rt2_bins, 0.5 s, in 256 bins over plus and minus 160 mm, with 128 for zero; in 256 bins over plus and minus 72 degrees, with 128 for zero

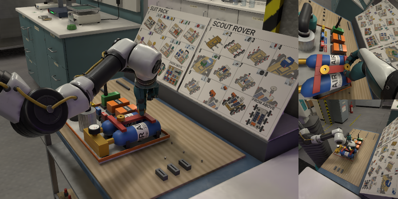R 540 -396 81, -1 0 -100, 89 46 0, 17, tips 14 30 124, 23 63 125, 7 62 125, -10 40 60, -21 41 54. Base. Camera -265 -833 535, 81 41 -42, 45 -89 0

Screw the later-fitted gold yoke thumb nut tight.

0 128 129 128 127 128 31 248 128 128 128 128 128 128 128 128 128 128 129 127 128 129 126 128 128 128
